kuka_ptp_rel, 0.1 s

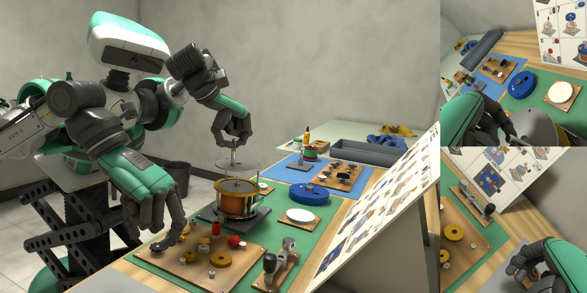R joints 75 63 -24 98 72 -85 5, 620 -360 103, 0 0 -100, 96 27 0, 38, tips 15 20 125, 24 74 125, 6 73 125, -10 40 66, -22 39 59. L joints 144 -12 -105 57 92 -115 121, 586 -56 169, 3 8 -100, -43 -90 -8, 0, tips 17 -35 106, 19 -54 108, 7 -45 63, -10 -42 56, -22 -42 51. Torso joints 69. Base. Camera 923 -683 356, -49 83 -25, 85 52 5

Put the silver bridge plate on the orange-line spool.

R: GRIP(38.1)
L: PTP_REL {A1 -0.26, A2 0.04, A3 0.01, A4 -0.07, A5 0.02, A6 -0.07, A7 -0.41}
